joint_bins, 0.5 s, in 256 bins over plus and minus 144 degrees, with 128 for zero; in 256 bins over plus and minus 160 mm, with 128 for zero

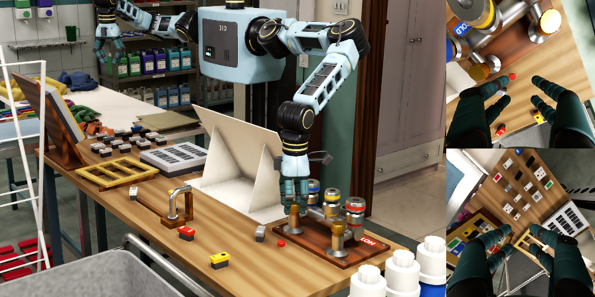R joints 142 100 -117 125 -82 114 74, 321 -399 355, 0 0 -100, -71 71 0, 27, tips 19 -22 131, 19 22 131, -19 22 131, -19 -22 131. L joints 41 99 -71 88 -81 61 45, 321 593 127, 0 -1 -100, 54 84 -1, 34, tips 19 25 131, 19 -26 131, -19 -25 131, -19 25 131. Torso joints 845. Base. Camera 1207 1537 684, -56 -77 -31, -81 59 -1

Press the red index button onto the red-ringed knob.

128 128 128 128 128 128 128 62 128 128 128 128 128 128 128 128 128 128 128 128 125 121 128 123 125 124 180 78 128 128 128 128 128 128 128 128 128 128 128 128 128 128 128 128
